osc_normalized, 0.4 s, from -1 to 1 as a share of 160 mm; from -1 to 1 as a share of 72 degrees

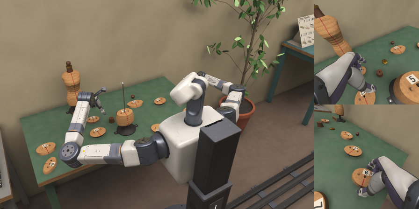R 635 -363 797, -15 40 -91, 89 46 5, 53, tips 15 0 125, 15 93 126, 6 43 75, -10 40 66, -22 39 60. L 632 221 929, -2 -42 -91, -99 10 -2, 57, tips 15 2 124, 14 -95 126, 6 -44 74, -10 -40 66, -21 -39 60. Base. Camera -626 592 1889, 69 -42 -59, -51 -86 1

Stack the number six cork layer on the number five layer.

[0.004, -0.002, -0.001, 0.000, 0.000, 0.000, 0.20, 0.001, 0.067, 0.000, 0.000, -0.064, 0.000, 0.000, 0.000, 0.000, 0.000, 0.000, 0.000, 0.000, 0.000, 0.000, 0.000, 0.000, 0.000, 0.000, 0.000, 0.000, -0.18, 0.000, 0.000, 0.000, 0.000, 0.000, 0.000, 0.000, 0.000, 0.000, 0.000, 0.000, 0.000, 0.000, 0.000, 0.000, 0.000, 0.000, 0.000]
